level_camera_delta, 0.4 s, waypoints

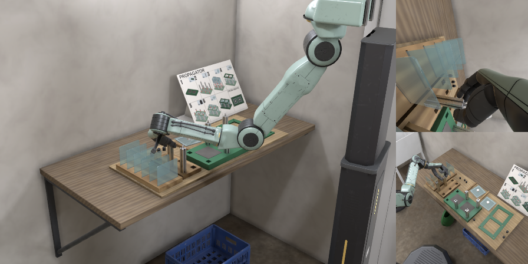R -122 911 1892, 50 71 50, -70 0 71, 28, tips 19 33 149, 30 79 150, 8 80 150, -14 48 80. Base. Camera 1913, 0 41 91, 100 0 0

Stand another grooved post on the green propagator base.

R500506501500500500501t500499500m500500500r500500499
